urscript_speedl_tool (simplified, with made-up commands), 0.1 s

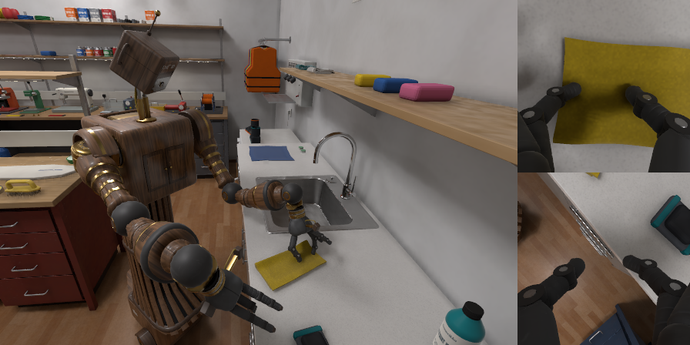R -36 566 439, 34 87 35, 86 -14 -49, 42, tips 0 -31 145, 23 103 129, 0 29 146, -23 103 129. L 190 676 732, 25 91 -34, -84 3 -54, 50, tips 0 34 145, 23 -102 129, 0 -33 147, -23 -102 129. Camera 1609, 1 43 90, 100 -2 0

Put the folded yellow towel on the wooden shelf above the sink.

right: speedl(in_tool([0.000, 0.000, 0.000, 0.00, 0.00, 0.00]), a=5)
right: rq_move(169)
right: set_thumb([0.000, 0.000, 0.000])
right: set_index([0.000, 0.000, 0.000])
right: set_middle([0.000, 0.000, 0.000])
right: set_ring([0.000, 0.000, 0.000])
left: speedl(in_tool([0.000, 0.000, 0.000, 0.00, 0.00, 0.00]), a=5)
left: rq_move(156)
left: set_thumb([0.000, -0.015, -0.001])
left: set_index([0.000, 0.000, 0.000])
left: set_middle([0.000, 0.016, 0.000])
left: set_ring([0.000, 0.000, 0.000])
